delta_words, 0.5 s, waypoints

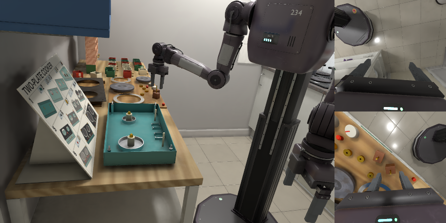R -21 410 1311, 0 100 0, 84 0 -55, 50. L 361 391 447, 0 100 0, -5 0 -100, 110. Base. Camera 496, 4 40 92, 100 -10 0

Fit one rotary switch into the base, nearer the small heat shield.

R down 44 near 2 tipaway 0 L right 0 B500500500
